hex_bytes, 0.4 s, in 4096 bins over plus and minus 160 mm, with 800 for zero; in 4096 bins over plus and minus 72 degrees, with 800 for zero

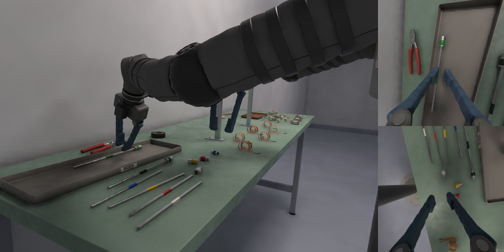R 100 143 782, -14 97 -20, -84 -1 54, 32. L -197 219 832, -24 90 37, 76 41 -50, 13. Camera 1067, 1 18 98, 100 -4 0

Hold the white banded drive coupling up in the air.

94E8669188178007B7C636EABE24EF7518127B6DCE
